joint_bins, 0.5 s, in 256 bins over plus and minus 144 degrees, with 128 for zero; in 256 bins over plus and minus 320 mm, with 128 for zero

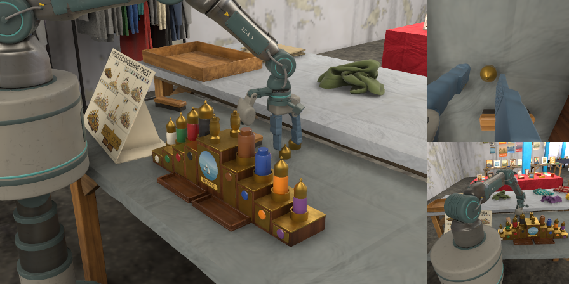R joints 19 75 59 0 46 -108, 699 -225 765, 0 -1 -100, -100 1 0, 54. Torso joints 252. Base. Camera -52 -1373 1340, 39 84 -38, 90 -43 -3

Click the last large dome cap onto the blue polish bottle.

128 131 125 128 128 128 152 128 128 128 128
